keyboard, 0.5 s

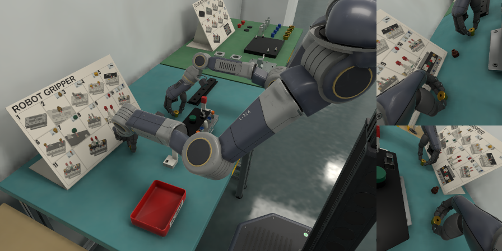R -47 674 961, 0 100 -1, -96 0 -28, 17, tips 15 31 125, 24 64 126, 7 63 125, -10 41 58, -21 40 53. L -198 674 742, 0 100 0, 35 0 -94, 17, tips 15 -29 124, 24 -62 126, 6 -61 125, -10 -40 58, -21 -40 53. Base. Camera 701, 0 62 79, 100 -1 0

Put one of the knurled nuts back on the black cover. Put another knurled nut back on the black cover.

R> d2 r75 s1 x15 ring -1 3 -2 little -1 1 -1 L> d3 r79 x15 thumb 1 -4 -1 index -1 1 -1 middle 0 2 0 ring -1 -1 0 little 0 0 -1
